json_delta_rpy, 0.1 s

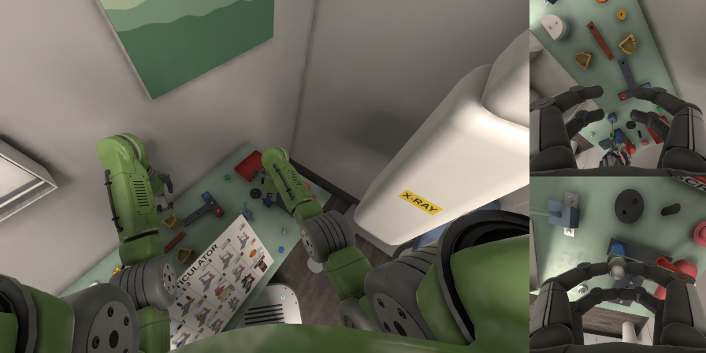R 515 -93 902, 0 0 -100, 87 -49 0, 18, tips 19 -17 131, 18 17 131, -18 7 125, -18 -7 126. L 451 292 1063, 0 0 -100, 99 16 0, 37, tips 18 26 130, 18 -26 131, -18 -26 130, -18 26 130. Base. Head -7 56. Camera 103 -7 1662, 56 -7 -83, -12 -99 0

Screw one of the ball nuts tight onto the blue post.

{"right": {"position": {"x": -2.3, "y": 2.5, "z": -0.1}, "rotation": {"roll": 0.0, "pitch": 0.0, "yaw": -11.8}, "grip": 0.02}}
